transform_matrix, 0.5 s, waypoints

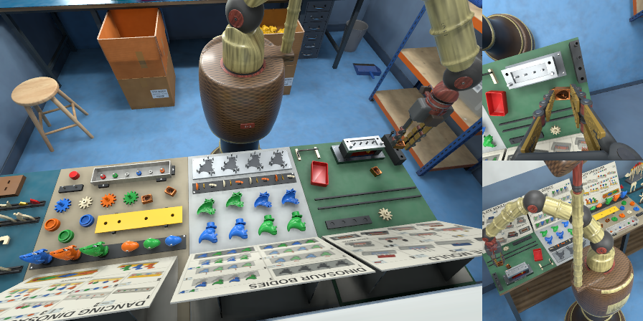R 429 523 145, 0 -1 -100, 22 97 -1, 33. Base. Camera 877 -134 800, -56 10 -83, 14 99 2
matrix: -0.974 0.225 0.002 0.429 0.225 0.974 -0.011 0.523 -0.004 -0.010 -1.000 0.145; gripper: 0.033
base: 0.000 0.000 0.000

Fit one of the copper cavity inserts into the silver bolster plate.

matrix: -0.708 -0.706 0.007 0.395 -0.706 0.708 -0.007 0.500 0.000 -0.010 -1.000 0.159; gripper: 0.023
